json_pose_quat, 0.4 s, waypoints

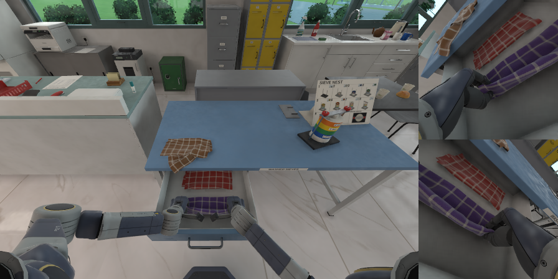R 409 -103 699, 0 0 -100, 100 0 0, 0, tips 13 44 124, 22 54 126, 3 55 126, -12 47 122, -28 49 109. L 409 121 699, 0 0 -100, -100 0 0, 0, tips 19 -49 120, 26 -60 126, 4 -56 125, -13 -52 122, -27 -53 109. Base. Head 0 44. Camera 115 0 1478, 72 0 -70, 0 -100 0
{"right": {"position": [0.409, -0.103, 0.699], "rotation": [0.002, -0.707, -0.707, 0.000], "gripper": 0.000, "thumb": [0.013, 0.044, 0.124], "index": [0.022, 0.054, 0.126], "middle": [0.003, 0.055, 0.126], "ring": [-0.012, 0.047, 0.122], "little": [-0.028, 0.049, 0.109]}, "left": {"position": [0.409, 0.121, 0.699], "rotation": [0.000, -0.707, 0.708, 0.001], "gripper": 0.000, "thumb": [0.019, -0.049, 0.120], "index": [0.026, -0.060, 0.126], "middle": [0.004, -0.056, 0.125], "ring": [-0.013, -0.052, 0.122], "little": [-0.027, -0.053, 0.109]}, "base": [0.000, 0.000, 0.000], "head": [0.001, 0.769]}

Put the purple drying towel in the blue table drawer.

{"right": {"position": [0.406, -0.102, 0.699], "rotation": [0.010, -0.707, -0.707, 0.007], "thumb": [0.016, 0.045, 0.122], "index": [0.021, 0.053, 0.124], "middle": [0.004, 0.055, 0.125], "ring": [-0.012, 0.056, 0.122], "little": [-0.028, 0.058, 0.109]}, "left": {"position": [0.406, 0.121, 0.699], "rotation": [-0.007, -0.706, 0.708, 0.009], "thumb": [0.016, -0.042, 0.122], "index": [0.021, -0.055, 0.124], "middle": [0.004, -0.057, 0.125], "ring": [-0.013, -0.058, 0.122], "little": [-0.028, -0.060, 0.109]}}
